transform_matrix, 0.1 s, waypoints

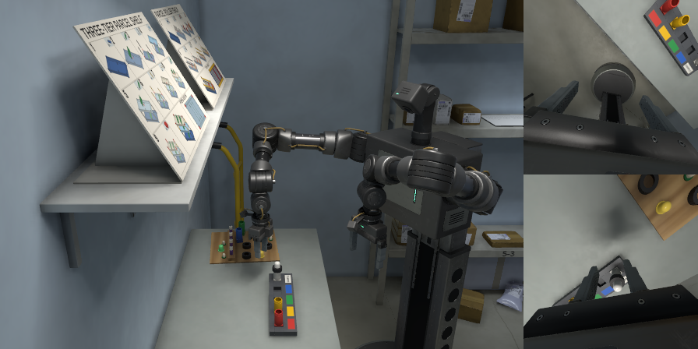R 506 -297 126, 0 0 -100, -84 -55 0, 44. L 369 117 286, 0 0 -100, 0 -100 0, 110. Base. Camera 1267 1041 1060, -46 -80 -37, -87 50 -1
right matrix: 0.545 -0.838 -0.001 0.506 -0.838 -0.545 0.003 -0.297 -0.003 -0.001 -1.000 0.126; gripper: 0.044
left matrix: 1.000 0.001 0.000 0.369 0.001 -1.000 0.000 0.117 0.000 0.000 -1.000 0.286; gripper: 0.110
base: 0.000 0.000 0.000

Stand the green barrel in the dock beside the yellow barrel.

right matrix: 0.553 -0.833 -0.003 0.470 -0.833 -0.553 0.000 -0.427 -0.002 0.002 -1.000 0.120
base: 0.000 0.000 -0.001
